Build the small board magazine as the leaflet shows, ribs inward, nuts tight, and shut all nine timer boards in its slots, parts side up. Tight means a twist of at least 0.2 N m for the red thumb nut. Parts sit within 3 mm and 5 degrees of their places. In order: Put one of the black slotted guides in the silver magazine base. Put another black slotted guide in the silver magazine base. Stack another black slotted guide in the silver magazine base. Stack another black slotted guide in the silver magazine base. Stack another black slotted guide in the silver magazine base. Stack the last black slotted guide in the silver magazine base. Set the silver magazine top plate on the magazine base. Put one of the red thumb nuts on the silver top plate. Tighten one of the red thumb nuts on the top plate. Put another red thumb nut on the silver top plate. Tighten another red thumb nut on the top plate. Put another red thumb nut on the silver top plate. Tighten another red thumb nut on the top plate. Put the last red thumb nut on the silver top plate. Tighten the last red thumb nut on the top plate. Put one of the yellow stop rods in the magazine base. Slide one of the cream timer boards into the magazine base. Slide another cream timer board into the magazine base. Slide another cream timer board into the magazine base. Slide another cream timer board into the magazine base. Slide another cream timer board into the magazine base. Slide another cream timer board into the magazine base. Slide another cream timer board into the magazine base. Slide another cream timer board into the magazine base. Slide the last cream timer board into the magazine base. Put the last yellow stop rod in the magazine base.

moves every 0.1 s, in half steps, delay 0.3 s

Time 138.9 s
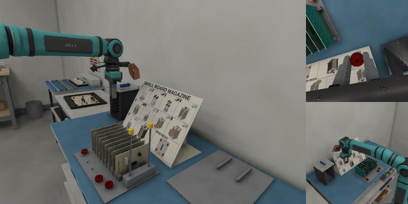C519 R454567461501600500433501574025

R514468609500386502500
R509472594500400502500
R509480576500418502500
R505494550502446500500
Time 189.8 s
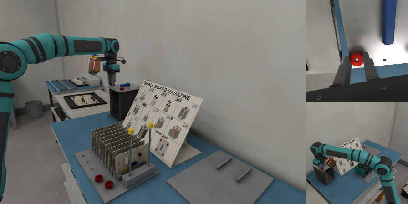C519 R437568515500600500575500434024

R500498498500544500500
R500498498500590500500
R500498498500624500500
R500498498500636500500
R500498498500638500500
R500498498500640500500
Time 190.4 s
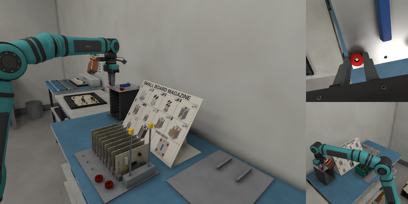C519 R437568515500600500553500415024

R500498498500640500500
R500498498500640500500
R500498498500640500500
R500498498500640500500
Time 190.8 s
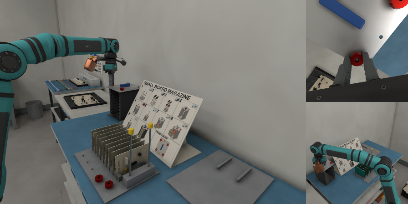C519 R437568515500600500476500403024

R500498498500640500500
R500498498500640500500
R499498496500640500500
R499498496500640500500
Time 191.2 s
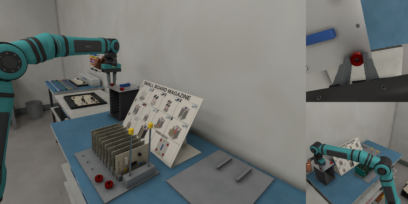C519 R437568515500600500413500451024

R499498496500640500500
R499498496500640500500
R497498496500640500500
R497498496500640500500
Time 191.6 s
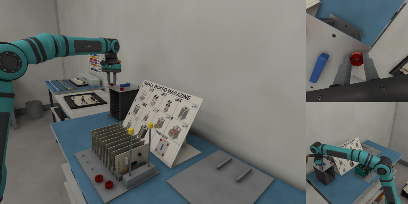C519 R438568515500600500404500529024

R497498496500640500500
R498498498500640500500
R498498498500640500500
R498498498500640500500
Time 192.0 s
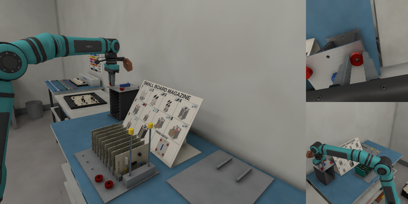C519 R438568515500600500455500589024

R498498498500640500500
R498498498500640500500
R498498498498640500500
R498498498498640500500
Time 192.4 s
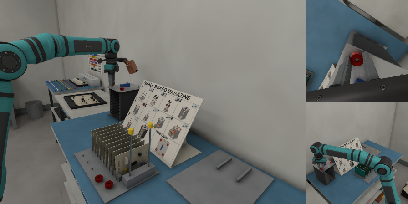C519 R438568515500600500534500594024

R498498498500640500500
R498498498500640500500
R498498498500620500500
R498498498500578502500
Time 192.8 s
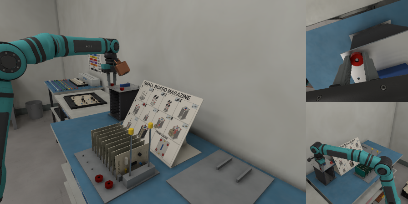C519 R438568515500600500591500541024

R498498500500538502515
R500498500500512502510
R500498498
hold
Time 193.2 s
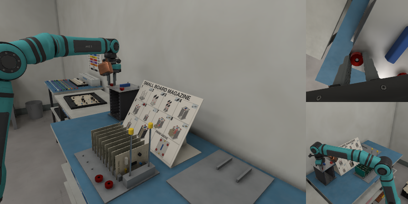C519 R437568515500600500598500480026

hold
hold
hold
R500496498500454500500
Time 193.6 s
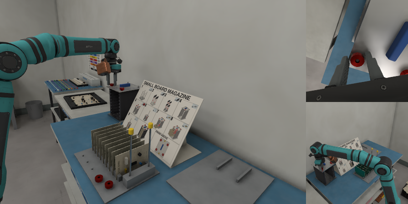C519 R437568515500600500597500477034

R500496498500410500500
R500498498500376500500
R500498498500364500500
R500498498502360500500
R500496498502360500500
